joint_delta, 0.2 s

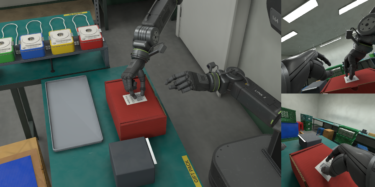R joints 81 26 -101 72 97 -22 26, 640 -2 97, -8 50 -87, 92 37 13, 9, tips 13 24 105, 13 54 105, 5 37 62, -8 34 56, -18 32 50. L joints 33 31 -69 114 -53 -68 107, 544 45 146, 84 -25 -47, -53 -26 -81, 3, tips 13 -33 104, 17 -60 106, 5 -38 52, -8 -36 47, -18 -35 43. Torso joints 706. Base. Camera 878 851 852, -21 -73 -65, -96 29 -1

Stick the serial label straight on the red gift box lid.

R506499485505478511538499t500500500i500500501m500501499r500500500l500500500 L500500500500499500501501t500499500i500500500m500500500r500501500l500501501 B500500500
